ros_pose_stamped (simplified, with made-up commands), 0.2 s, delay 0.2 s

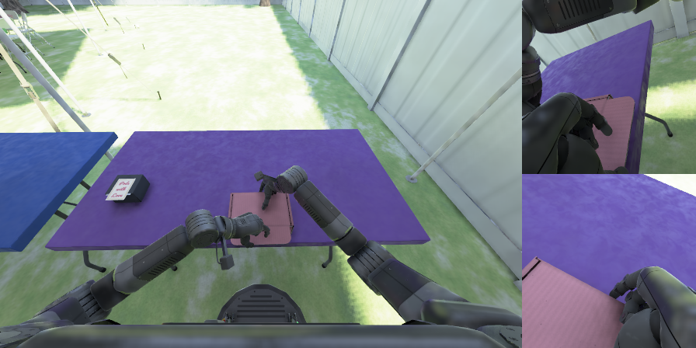R 471 -6 840, -22 34 -91, 97 12 -19, 54, tips 15 -1 124, 15 93 125, 6 43 74, -10 41 66, -21 39 60. L 288 8 868, -4 -23 -97, -52 83 -18, 26, tips 15 -18 124, 15 -75 125, 7 -43 74, -10 -40 66, -22 -39 60. Base. Head 0 49. Camera 70 0 1453, 66 0 -75, 0 -100 0
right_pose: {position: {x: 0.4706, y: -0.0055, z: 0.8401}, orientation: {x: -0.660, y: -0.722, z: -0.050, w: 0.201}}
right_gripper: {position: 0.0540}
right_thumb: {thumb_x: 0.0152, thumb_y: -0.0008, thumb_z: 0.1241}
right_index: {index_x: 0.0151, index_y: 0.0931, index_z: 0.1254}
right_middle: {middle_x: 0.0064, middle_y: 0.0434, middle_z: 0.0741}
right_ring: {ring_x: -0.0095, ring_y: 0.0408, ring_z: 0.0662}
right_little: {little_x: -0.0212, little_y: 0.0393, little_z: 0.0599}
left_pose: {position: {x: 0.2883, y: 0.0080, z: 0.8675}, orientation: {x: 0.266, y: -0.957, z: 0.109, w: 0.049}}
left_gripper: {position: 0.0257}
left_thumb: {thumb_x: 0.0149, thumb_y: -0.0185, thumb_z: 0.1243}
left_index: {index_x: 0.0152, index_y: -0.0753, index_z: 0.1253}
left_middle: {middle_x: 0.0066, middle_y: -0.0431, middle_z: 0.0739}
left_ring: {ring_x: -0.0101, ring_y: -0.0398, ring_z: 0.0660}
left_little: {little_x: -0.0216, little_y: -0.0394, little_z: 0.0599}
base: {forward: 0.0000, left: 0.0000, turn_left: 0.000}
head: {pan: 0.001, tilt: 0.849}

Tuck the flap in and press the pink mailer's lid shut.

right_pose: {position: {x: 0.4690, y: -0.0053, z: 0.8375}, orientation: {x: -0.660, y: -0.723, z: -0.052, w: 0.198}}
right_gripper: {position: 0.0390}
right_thumb: {thumb_x: 0.0142, thumb_y: 0.0042, thumb_z: 0.1251}
right_index: {index_x: 0.0150, index_y: 0.0929, index_z: 0.1254}
right_middle: {middle_x: 0.0064, middle_y: 0.0434, middle_z: 0.0742}
right_little: {little_x: -0.0210, little_y: 0.0394, little_z: 0.0600}
left_pose: {position: {x: 0.2850, y: 0.0055, z: 0.8303}, orientation: {x: 0.245, y: -0.958, z: 0.147, w: -0.003}}
left_gripper: {position: 0.0258}
left_thumb: {thumb_x: 0.0156, thumb_y: -0.0185, thumb_z: 0.1243}
left_index: {index_x: 0.0153, index_y: -0.0752, index_z: 0.1253}
left_middle: {middle_x: 0.0066, middle_y: -0.0431, middle_z: 0.0740}
left_ring: {ring_x: -0.0102, ring_y: -0.0399, ring_z: 0.0655}
left_little: {little_x: -0.0213, little_y: -0.0394, little_z: 0.0600}
base: {forward: 0.0000, left: -0.0001, turn_left: 0.000}
